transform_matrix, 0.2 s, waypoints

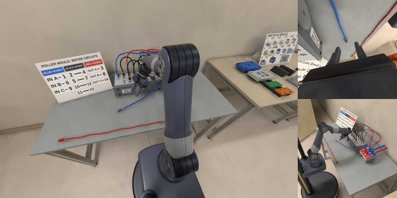R 490 141 932, -26 51 -82, -90 -44 1, 46. Base. Head -11 50. Camera 16 138 1425, 62 -13 -77, -20 -98 0
matrix: 0.356 -0.897 -0.261 0.490 -0.738 -0.441 0.511 0.141 -0.574 0.011 -0.819 0.932; gripper: 0.046
base: 0.000 0.000 0.000
head: -0.200 0.881

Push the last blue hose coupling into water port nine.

matrix: 0.262 -0.935 -0.237 0.482 -0.697 -0.354 0.624 0.174 -0.667 0.002 -0.745 0.901
